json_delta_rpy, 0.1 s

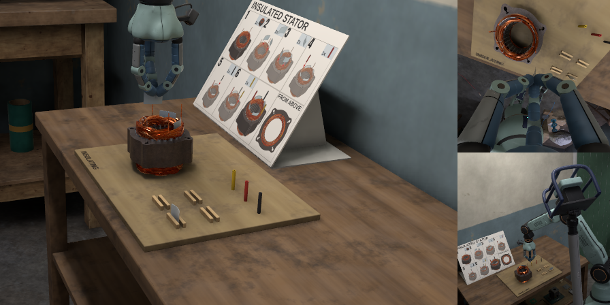R 428 280 990, 0 0 -100, 13 -99 0, 0, tips 0 -8 147, 8 3 147, -5 4 145. Base. Camera 269 -906 1349, 23 90 -37, 97 -22 5

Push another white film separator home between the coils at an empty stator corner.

{"arm": {"position": {"x": -0.5, "y": 5.8, "z": -3.0}, "rotation": {"roll": -0.1, "pitch": 0.1, "yaw": -4.1}}}
